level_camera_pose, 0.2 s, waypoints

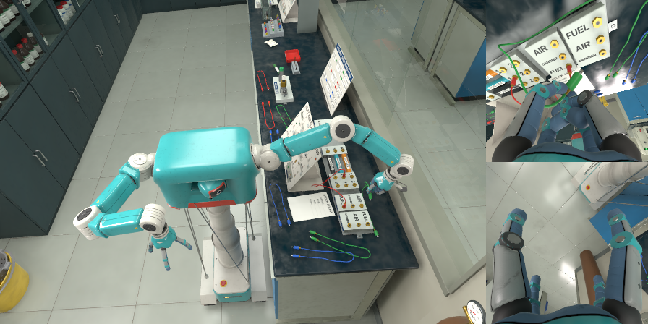R -356 1040 529, 0 100 0, 100 0 4, 126, tips 0 -73 123, 72 0 123, 0 72 123, -72 0 123. L 479 1189 847, -38 92 9, 30 22 -93, 0, tips 0 -16 97, 9 0 123, 0 16 72, -8 0 123. Base. Camera 2226, -6 74 67, 100 8 0
R411760382500600500600500504126t500500500i500500500m500500500r500500500 L620797462462592509530522407000t500500500i500500500m500500500r500500500 B500500500

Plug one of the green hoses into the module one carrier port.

L615793466461586534532547418000t500493488i495500498m500501507r505500498
